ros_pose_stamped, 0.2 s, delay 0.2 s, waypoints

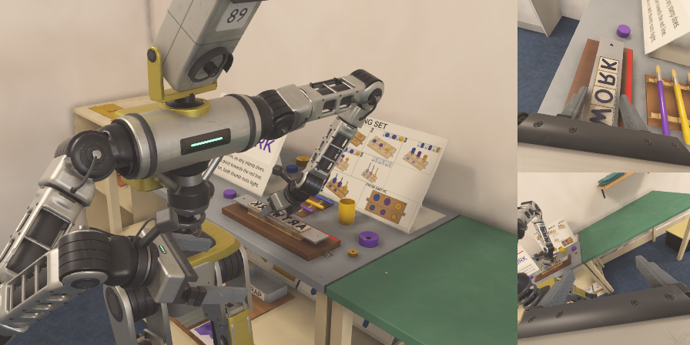R 388 -172 1141, 10 92 -38, 97 -18 -18, 110. L -165 414 851, -74 -1 -68, -1 100 -1, 57. Base. Camera 974 -579 1579, -72 59 -37, 64 77 0
right_pose: {position: {x: 0.3877, y: -0.1716, z: 1.1411}, orientation: {x: -0.670, y: -0.493, z: -0.374, w: 0.410}}
right_gripper: {position: 0.1100}
left_pose: {position: {x: -0.1651, y: 0.4138, z: 0.8515}, orientation: {x: 0.002, y: -0.915, z: 0.005, w: 0.403}}
left_gripper: {position: 0.0574}
base: {forward: 0.0000, left: 0.0000, turn_left: 0.000}

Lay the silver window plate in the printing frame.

right_pose: {position: {x: 0.3880, y: -0.1720, z: 1.1410}, orientation: {x: -0.670, y: -0.493, z: -0.373, w: 0.411}}
left_pose: {position: {x: -0.1655, y: 0.4135, z: 0.8470}, orientation: {x: 0.002, y: -0.915, z: 0.005, w: 0.403}}
left_gripper: {position: 0.0474}
base: {forward: 0.0001, left: 0.0000, turn_left: 0.000}
